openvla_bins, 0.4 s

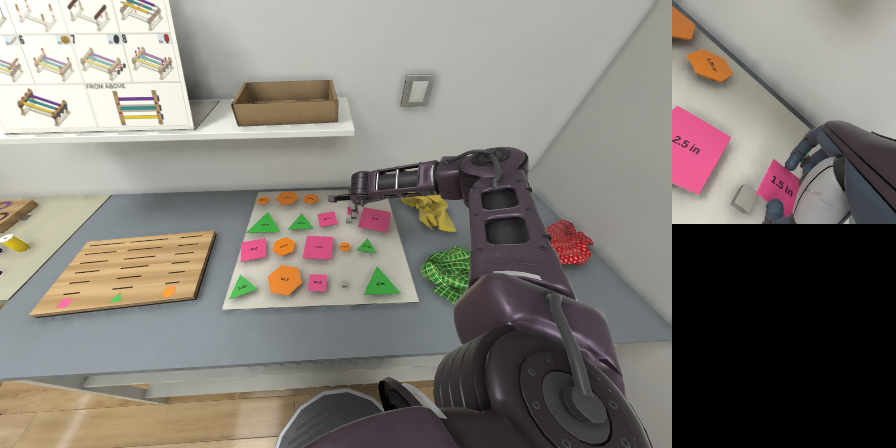R 56 -43 743, 0 68 73, 1 -73 68, 19, tips 14 17 90, 14 61 92, 6 38 54, -9 35 48, -18 35 44. Base. Head -28 47. Camera 562, 0 -68 -73

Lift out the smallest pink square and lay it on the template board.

121 137 129 128 124 123 12 128 128 128 128 128 128 128 128 128 128 128 128 128 128 128 128 128 128 128 128
